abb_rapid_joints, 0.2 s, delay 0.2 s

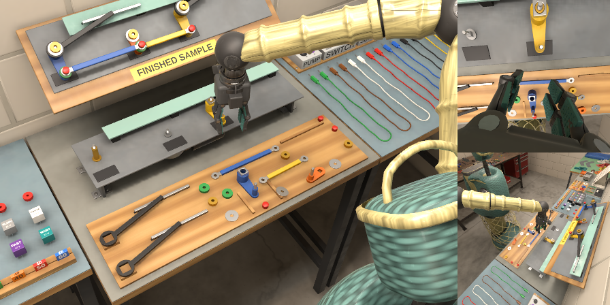R joints 137 36 42 105 -57 -69 73, 726 -202 154, 1 -1 -100, -44 -90 0, 50. Torso joints 539. Camera -17 416 1120, 51 -42 -75, -61 -79 3
MoveAbsJ [137.2,35.9,42.1,104.6,-57.0,-69.0,72.6], vmax, fine, tool0;
g_MoveTo 50.2;
Set_torso [539.4];

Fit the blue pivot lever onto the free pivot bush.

MoveAbsJ [139.2,37.4,40.0,116.0,-60.1,-63.7,80.5], vmax, fine, tool0;
